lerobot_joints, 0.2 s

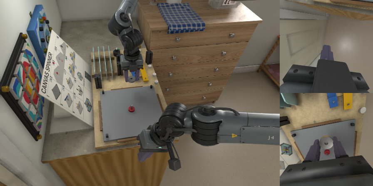R joints 23 37 -72 101 -64 -53 42, 258 -152 934, 0 0 -100, -100 1 0, 39. L joints -31 32 -19 115 -4 -57 -50, 291 250 965, 37 0 -93, -93 0 -37, 0. Torso joints 786. Base. Camera 373 506 1572, -16 -65 -74, -98 19 4
{"right_j1.pos": 22.8, "right_j2.pos": 37.2, "right_j3.pos": -71.5, "right_j4.pos": 101.0, "right_j5.pos": -64.4, "right_j6.pos": -53.0, "right_j7.pos": 41.9, "right_grip.pos": 41, "left_j1.pos": -30.7, "left_j2.pos": 31.7, "left_j3.pos": -19.1, "left_j4.pos": 115.4, "left_j5.pos": -4.2, "left_j6.pos": -56.6, "left_j7.pos": -50.1, "left_grip.pos": 0, "t1.pos": 786.5, "forward.pos": 0.0, "left.pos": 0.0, "turn_left.pos": 0.0}

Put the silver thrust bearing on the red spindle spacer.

{"right_j1.pos": 24.2, "right_j2.pos": 28.6, "right_j3.pos": -71.0, "right_j4.pos": 96.6, "right_j5.pos": -70.4, "right_j6.pos": -55.9, "right_j7.pos": 47.5, "right_grip.pos": 31, "left_j1.pos": -30.7, "left_j2.pos": 31.7, "left_j3.pos": -19.1, "left_j4.pos": 115.4, "left_j5.pos": -4.3, "left_j6.pos": -56.5, "left_j7.pos": -50.1, "left_grip.pos": 0, "t1.pos": 786.5, "forward.pos": -0.1, "left.pos": 0.0, "turn_left.pos": 0.0}
